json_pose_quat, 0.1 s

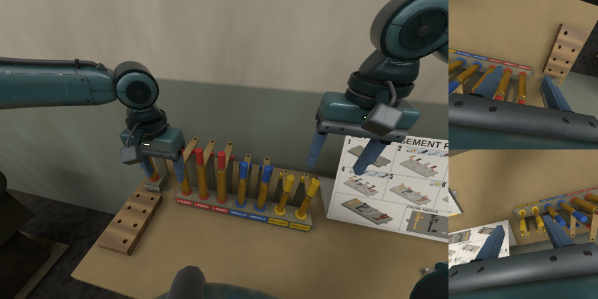R 321 -252 344, 0 1 -100, 40 92 1, 70. L 428 75 259, 1 -2 -100, 38 92 -1, 70. Base. Camera 113 -14 577, 76 -12 -64, -16 -99 0
{"right": {"position": [0.321, -0.252, 0.344], "rotation": [0.001, -0.203, -0.979, -0.006], "gripper": 0.070}, "left": {"position": [0.428, 0.075, 0.259], "rotation": [0.005, 0.196, 0.981, -0.008], "gripper": 0.070}, "base": [0.000, 0.000, 0.000]}

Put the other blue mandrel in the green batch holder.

{"left": {"position": [0.422, 0.097, 0.250], "rotation": [0.003, 0.196, 0.981, -0.005]}}
